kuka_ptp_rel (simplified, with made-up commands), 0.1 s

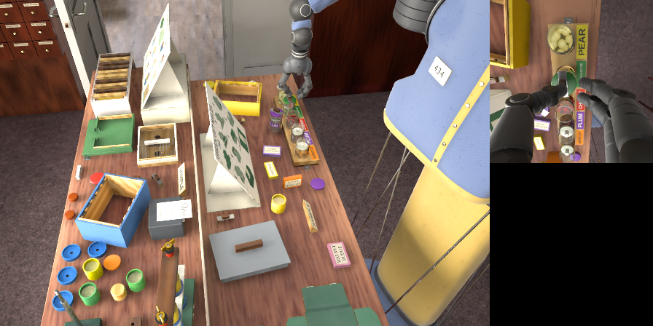R joints 91 128 -123 124 -63 -19 -78, 107 -704 914, 1 -1 -100, -94 34 -2, 18, tips 0 -19 173, 15 22 178, -15 22 178. Torso joints 885. Base. Camera 863 522 1956, -28 -64 -72, -92 40 0

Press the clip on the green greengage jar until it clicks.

PTP_REL {A1 -0.36, A2 0.10, A3 0.64, A4 0.30, A5 -0.31, A6 0.23, A7 0.23}
GRIP(25.5)
SET_thumb({thumb_x 0.0, thumb_y -1.6, thumb_z 0.7})
